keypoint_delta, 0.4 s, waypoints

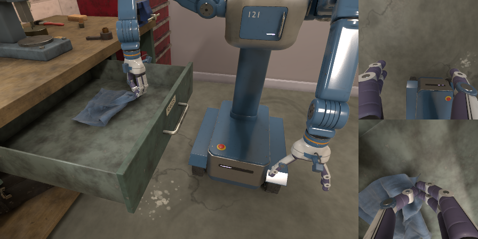R -176 418 759, 0 100 0, 76 0 -65, 0, tips 0 -7 146, 12 5 147, -12 5 148. L 352 546 427, -2 100 -4, -96 -1 30, 126, tips 0 75 145, 12 -74 147, -12 -74 147. Camera 1085, -2 59 81, 100 3 0

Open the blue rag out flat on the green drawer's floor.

R502488506499499501501500503t500512495i500491496m500489495 L500500500500500500500500500
